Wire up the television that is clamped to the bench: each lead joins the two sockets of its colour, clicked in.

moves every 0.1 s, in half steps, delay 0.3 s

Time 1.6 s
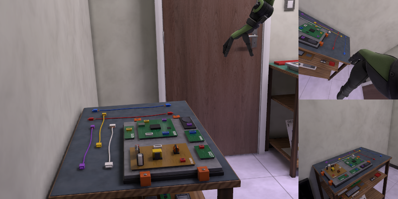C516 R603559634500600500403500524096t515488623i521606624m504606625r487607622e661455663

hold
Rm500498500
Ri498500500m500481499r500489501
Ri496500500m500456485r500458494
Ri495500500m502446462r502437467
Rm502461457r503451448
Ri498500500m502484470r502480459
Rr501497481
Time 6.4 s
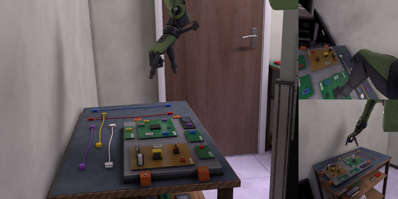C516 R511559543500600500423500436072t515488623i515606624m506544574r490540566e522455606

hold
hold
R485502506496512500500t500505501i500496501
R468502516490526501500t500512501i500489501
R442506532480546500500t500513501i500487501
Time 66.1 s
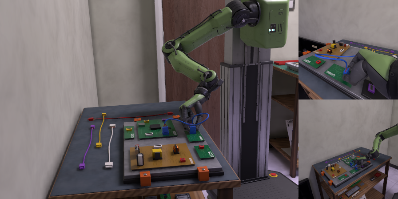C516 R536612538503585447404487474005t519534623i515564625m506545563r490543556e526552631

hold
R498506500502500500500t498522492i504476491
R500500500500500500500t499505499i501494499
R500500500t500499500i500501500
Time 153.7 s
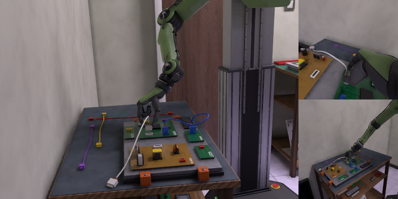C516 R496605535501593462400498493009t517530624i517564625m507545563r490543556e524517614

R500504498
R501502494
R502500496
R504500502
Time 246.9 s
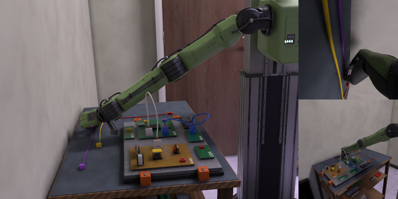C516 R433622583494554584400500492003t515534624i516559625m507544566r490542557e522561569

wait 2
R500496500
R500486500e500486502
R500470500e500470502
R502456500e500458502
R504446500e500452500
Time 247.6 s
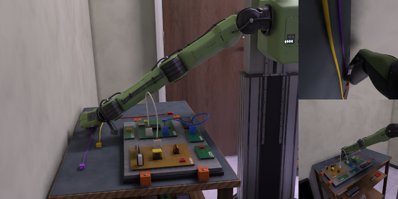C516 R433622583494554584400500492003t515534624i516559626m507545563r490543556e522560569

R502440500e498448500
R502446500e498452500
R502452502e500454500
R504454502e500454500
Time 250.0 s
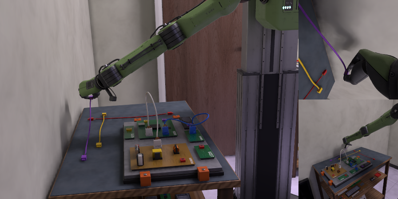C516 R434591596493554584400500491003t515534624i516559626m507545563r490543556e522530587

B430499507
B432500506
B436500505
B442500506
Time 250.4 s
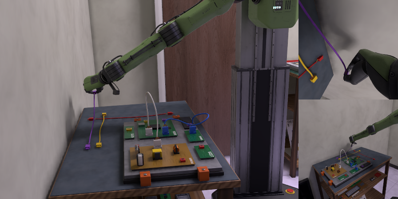C516 R434591620491554584401500489003t515534624i516559626m507545563r490543556e523530612

B450500506
B460500504
B470500504
B482500502
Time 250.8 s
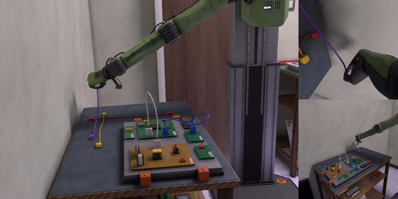C516 R433591641490554584401500488003t515534624i516559626m507545563r490543556e523530631

hold
hold
hold
hold
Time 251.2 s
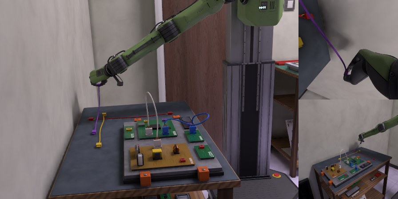C516 R433591652489554583401500487003t515534624i516559626m507545563r490543556e522530643

hold
hold
hold
hold
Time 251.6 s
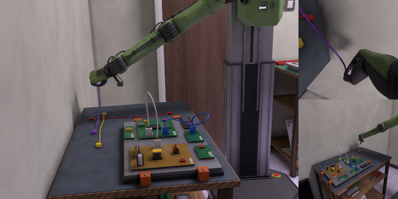C516 R433591651489554584401500487003t515534624i516559626m507545563r490543556e522530643

R506500501497506508500
R512500503492512517500t503518494
R522502505484520530500
R530502505479528542500
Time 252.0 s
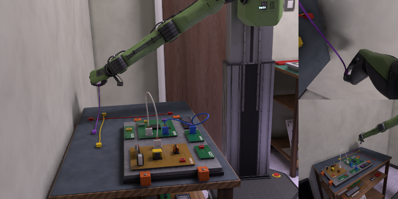C516 R433591652489554584401500487003t515534624i516559626m507545563r490543556e522530643

R538502506476528550500
R541502507476524552500t502517494i503483493
R546504505474518553500
R550502504472514553500
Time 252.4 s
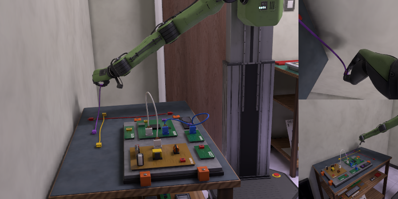C516 R438592652488561579403476504003t516534624i516559625m507545563r490543556e523532651

R555502498470508551500
R561502495466502546500
R568504488463496544500
R576504483457490539500
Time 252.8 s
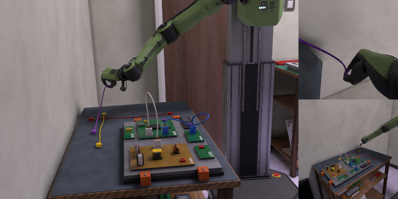C516 R447593653472567568420444523003t516534624i516559625m507545563r490543556e523533662

R590504472450482530500
R599502463445478522500
R606502452443478509500
R607504444444480498500
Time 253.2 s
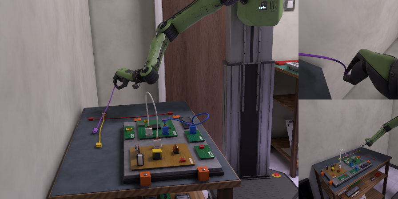C516 R461594649448572547438431537003t516534624i516559625m507545563r490543556e522529673

R604504436447482490500
R599500429451484484500
R594498420456486479500
R587498413460488477500
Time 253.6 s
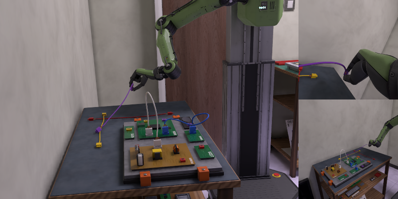C516 R479594640439579512436443550003t516534624i516559625m507545563r490543556e521526678

R575498406465486476500
R566498399471482474500
R555498392479476475500
R543498386484468478500
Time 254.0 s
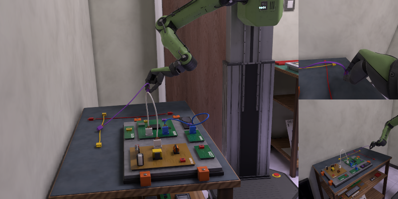C516 R501594621452585477424472558003t516534624i516559625m507545563r490543556e523528677

R528504382494458483500
R514510381501448488500
R497524389511436495500
R487536406516434502500
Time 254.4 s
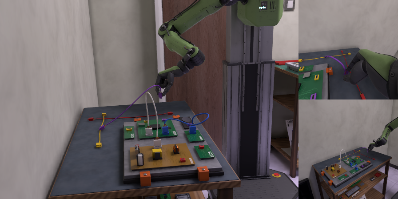C516 R511593600469586460413491548003t516534624i516559625m507545563r490543556e526534674

R486546444514452502500
R493544477508476499500
R496528498504492498500
hold
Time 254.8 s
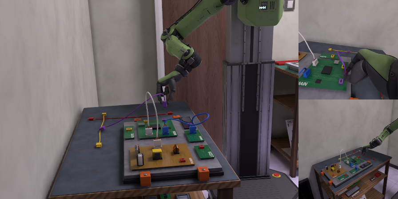C516 R512598577491590457401494509003t516534624i516559625m507545563r490543556e529540667

R500502502
hold
hold
hold
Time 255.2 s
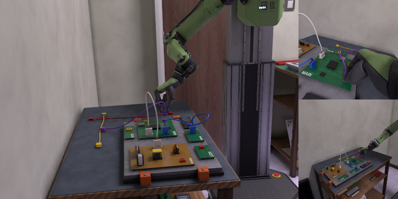C516 R512604575496592460400495498003t516534624i516559625m507545563r490543556e531544666

hold
R500500502500498500500
R498504502502494502500
R496508502504490502500
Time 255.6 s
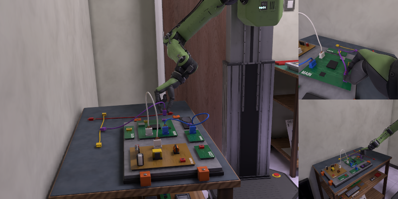C516 R512604575496592460400495498003t516534624i516559625m507545563r490543556e531544666

R496510500504492502500
R500510498504496500500
R500508498
R500506500
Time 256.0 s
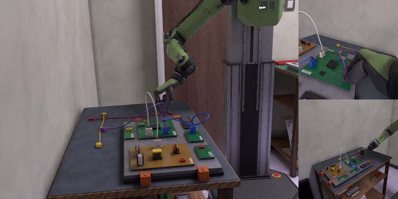C516 R511605575497592462400494494003t516534624i516559625m507545563r490543556e531543667

R500504498
R502502496
R502502498500500500500
R502500502
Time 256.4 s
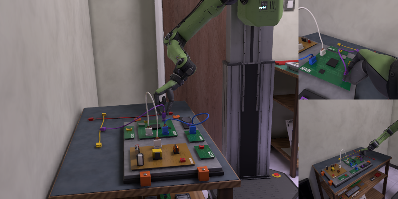C516 R511607575497593463400494492003t516534624i516559625m507545563r490543556e532544666

R501500506
R499500506
R498502504
R496502498
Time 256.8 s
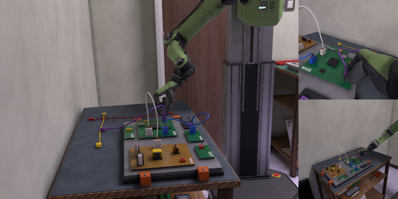C516 R511608575498593463400495492003t516534624i516559625m507545563r490543556e532545666

R499502494
R503500492
R504500496502500500500
R506500501
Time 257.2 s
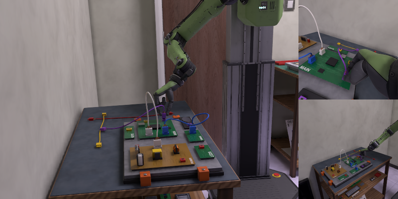C516 R511608575498593463400494492003t516534624i516559625m507545563r490543556e532545666

R504502504
R499502506
R496502504498494502500
R494502499498484502500t500517494
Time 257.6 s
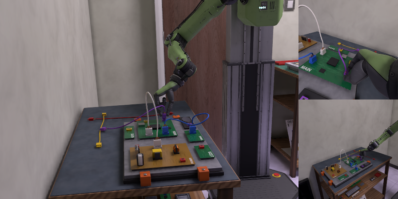C516 R511608574498593464400495492003t516534624i516559625m507545563r490543556e533545666

R494502499498480502500
R498502500498480502500
R502502500500492500500
R506502501504510498500
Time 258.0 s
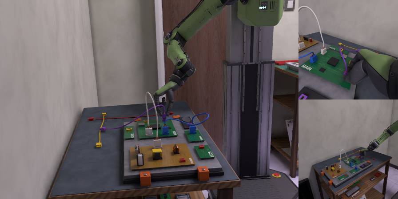C516 R511608575499593463401494487003t516534624i516559625m507545563r490543556e531544667

R506502501506520499500
R506502499504522498500
R504502500504520496500
R502502502504520496500
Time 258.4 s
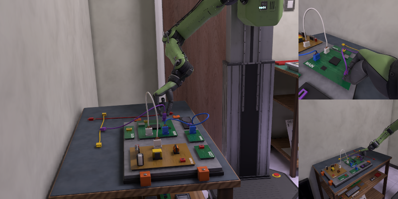C516 R511608575500593463402493482003t516534624i516559625m507545563r490543556e530542668

R500504502504516498500
R498504504502510498500
R493504505500496502500
R491504505498478504500
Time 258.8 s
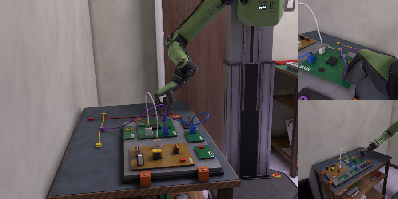C516 R512608575497594466400495496003t515534624i516559625m507545563r490543556e534547665

R493506505498468504500
R497506506498470502500
R500506504500486500500
R500504502502506500500
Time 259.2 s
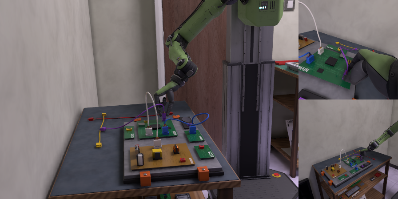C516 R511609575498594465401494490003t516534624i516559625m507545563r490543556e531544667

R502504500504514498500
hold
hold
hold
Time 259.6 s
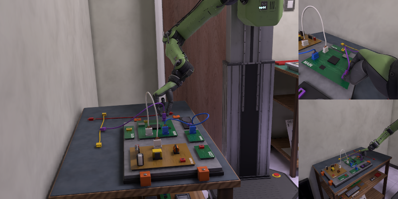C516 R511609576499594465402493484003t516534624i516559625m507545563r490543556e531543667

Rt500518494i503482493
R500504500500498500500t501527489i505473488m500500501
R498506500498496498500t502531486i506469485
R496510500496494498500t502531486i506469484
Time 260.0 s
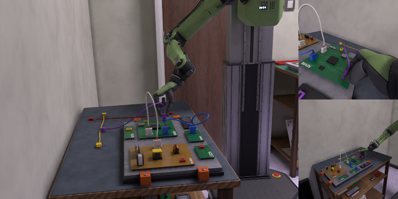C516 R511609576498594466401493486003t516534624i516559625m507545563r490543556e531544667

R496514500498494498500m500500499
R498516500500502498500
R500518498504514496500
R500520498506520497500
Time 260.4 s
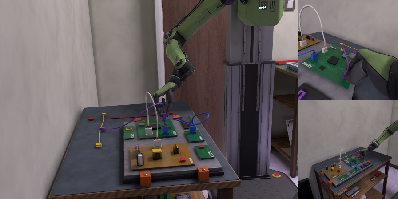C516 R511609576500593464402493483002t516535624i516559625m507545563r490543556e531543668

R500520498506518497500
R500516500504508496500
R498518500500494498500t503531486
R496518502500490500500
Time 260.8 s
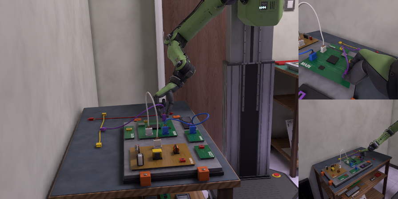C516 R511610576499594465401495490002t516535624i516559625m507545562r490543556e533546666

hold
R496516500
R496516500502500498500
hold
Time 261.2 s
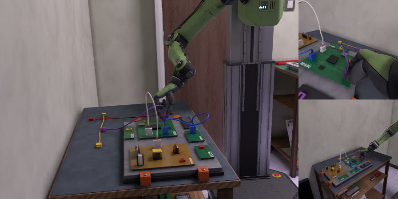C516 R511611576499594465401495489001t516536624i516560625m507545562r490543556e533546666

Rt502529487i505469485
R498512500t501514495i502484495
R500506500t500499500i500500501
R500504500500500500500t500498500i500501500
R498502500t500497500i500502499
R500494502498500500500t500497500i500503499
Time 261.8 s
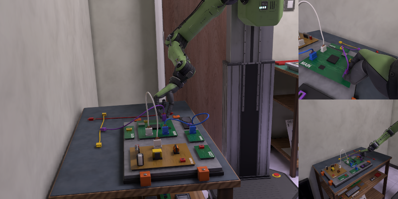C516 R512611576499594465401495488002t516536624i516561626m507545562r490543556e533546666

R502488502496500500500t499491500i499508499m500499503r500499503
R502478504494500501500t499490500i499508500m500498507r500499505
R499466508490500501500m500499509r500499505
R498452514486500500500r500499506
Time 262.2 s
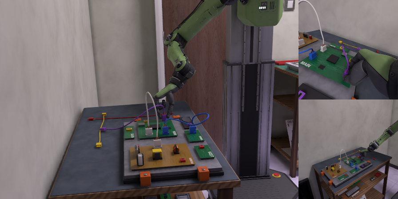C516 R511610576500593464401495488008t516532624i516565625m507545562r490543556e532544667

R500440516484500500500t500499501m499500505r500499505
R500440516486500500500
R501450512488500499500
R501468506
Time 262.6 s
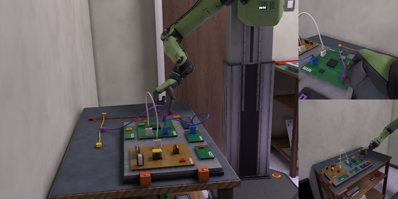C516 R511602578499590457401494489020t515523624i515571625m507543572r490541563e523532670

hold
R502498502500500500500
Rr500500501
Rt500499500
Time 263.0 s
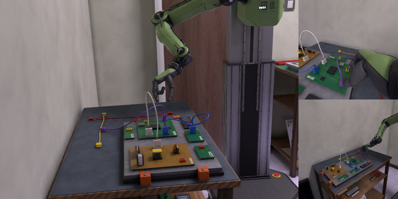C516 R511593579500587450401493489020t515523625i515572625m506543574r490541565e516518667

R493496495504496504500
R481490490510490515500
R464478480521482529500
R445468473531476542500
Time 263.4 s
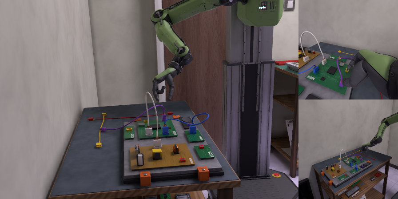C516 R511593580500587451401493489020t515522625i515572625m506543574r490540566e516518667

R433464470537472547500
R431466472541472547500
R432470476543474543500
R432474480544476539500
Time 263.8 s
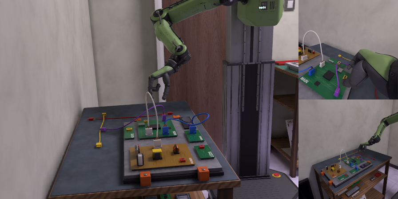C516 R502588576485592465407474472021t515522625i515572625m506543574r490541566e515517663

R433478484542478535500
R435480486543478531500
R437484489545480529500
R437486491545480527500
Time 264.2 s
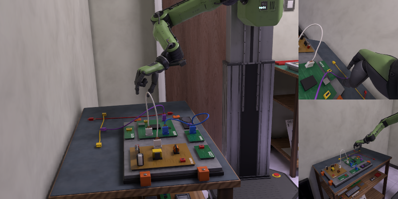C516 R489584573465593486422463450021t515522625i515572625m506543574r490541566e516519660

R438490493544482523500
R438490493544482521500
R440492493546480519500
R442492495546480519500
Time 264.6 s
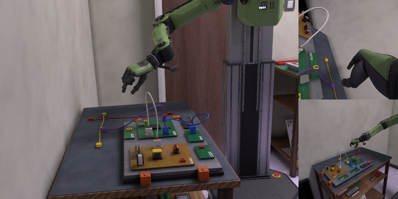C516 R473580571445583510440469426021t515522625i515572625m506543574r490541566e519526655

R452494498539484515500
R466494500529488511500
R482496500517492506500
hold
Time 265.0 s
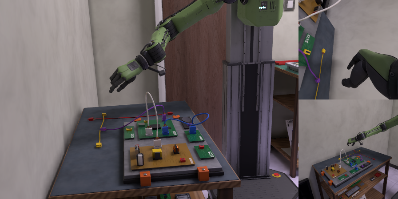C516 R460579570432569527454488412021t515522625i515572625m506543574r490541566e522531648

hold
hold
R500502500
R500514500e500514502
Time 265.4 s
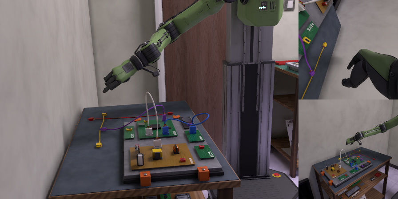C516 R457578570429563530458496409021t515522625i515572625m506543574r490541566e523531646

R500530500e498530502
R500544500e500544500
R500552498e502548498
R502556498e502552498
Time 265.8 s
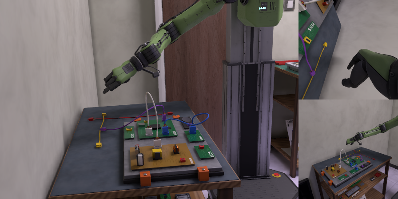C516 R457581570429563530458496409021t515522625i515572625m506543574r490541566e523534647

R502552500e502550500
R500550500e500548500
R500548500e500546500
R500548498e500546500
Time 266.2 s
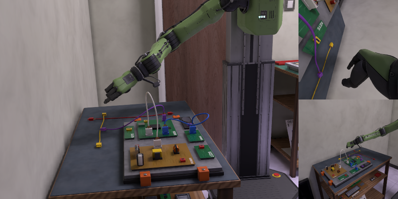C516 R457592570429564530458497409021t515522625i515572625m506543574r490541566e523545646

R502546498e500546500
R502548500e500548500
R500546500e500546502
R500534500e496540502
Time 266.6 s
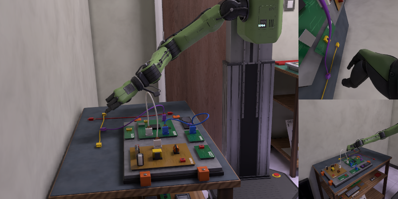C516 R457602570429564530458496409021t515522625i515572625m506543574r490541566e523554646

R500518498e498524502
hold
hold
hold
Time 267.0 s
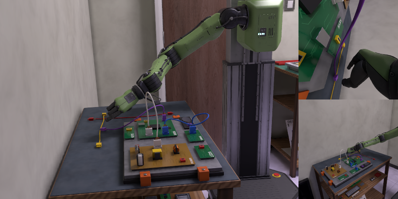C516 R457609570429563530458496409021t515522625i515572625m506543574r490541566e522563647

hold
R491512505500498500500
R485522510
R478532514498498498500
